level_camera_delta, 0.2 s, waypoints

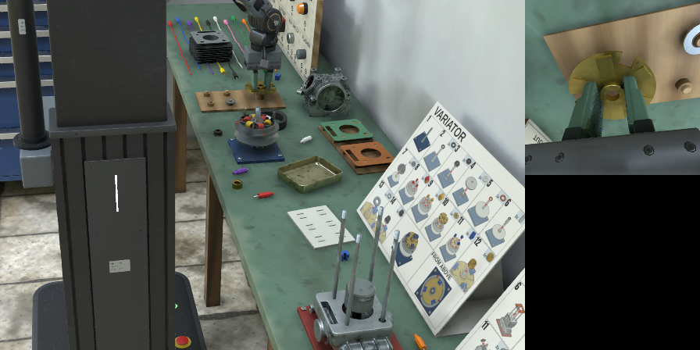R 45 889 2053, 0 100 -1, -97 -1 -22, 26. Base. Camera 946, 3 50 87, 100 -6 0

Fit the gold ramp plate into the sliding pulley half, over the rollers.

R502466481500500500474 B500500500
